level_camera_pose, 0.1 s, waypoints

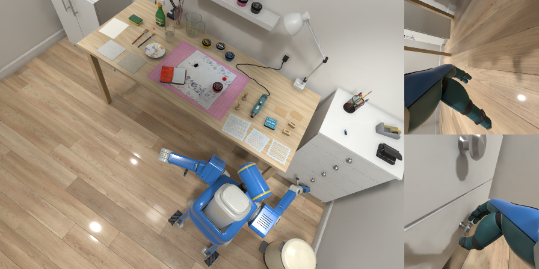R 1148 1950 557, 28 80 53, 92 -7 -37, 48, tips 15 17 124, 21 78 125, 4 82 125. L 83 1952 664, -41 86 -31, 49 -8 -87, 96, tips 15 12 123, 21 -106 124, 4 -106 125. Base. Camera 2114, 12 88 45, 99 -13 0
R787988389528580553592493463048t500500500i500500500m500500500 L521988416459586469549492413096t500500500i500500500m500500500 B500500500

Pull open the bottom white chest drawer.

R788990391528580553593493463049t499498500m500497500 B501500501
